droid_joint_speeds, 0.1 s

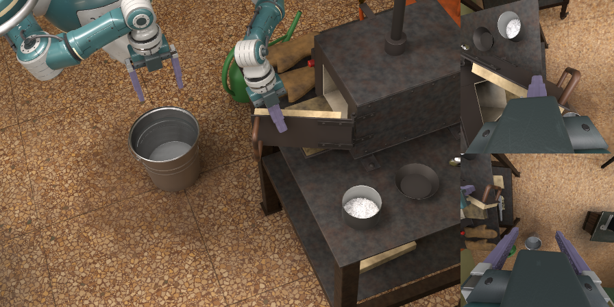R joints 92 -5 -73 82 -90 107 -92, 289 58 1187, 0 0 -100, 0 -100 0, 80. L joints 35 55 -44 106 46 -90 37, 365 310 1011, 23 18 -96, 2 -98 -18, 0. Torso joints 716. Camera 1364 -15 2311, -60 11 -80, 33 94 -11

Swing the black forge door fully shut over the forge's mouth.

[0.00, 0.00, 0.00, 0.01, 0.00, 0.00, 0.01, 0.00, -0.66, 0.88, 0.12, 0.78, 0.10, 0.24, 0.34, 1.00, 0.000]
